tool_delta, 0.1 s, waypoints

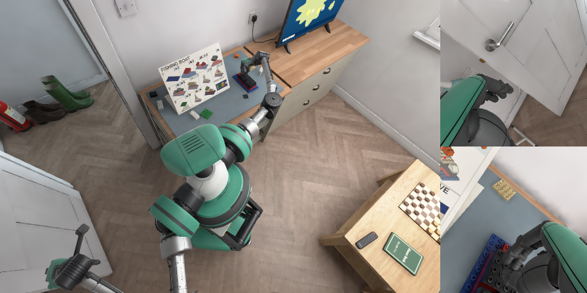R 210 954 1077, 0 100 0, -57 0 82, 4, tips 16 37 124, 24 56 126, 7 57 125, -10 40 66, -21 39 60. L -443 789 -45, 0 100 -1, 100 0 8, 96, tips 15 12 123, 21 -106 124, 4 -106 125, -13 -107 122, -28 -104 102. Base. Camera 1054, 4 88 46, 100 -4 0

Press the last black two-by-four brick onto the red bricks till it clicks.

R500499504501500500499t499500500i500500500m500500500r500500501l500501500 L499500500500500500500 B501501500
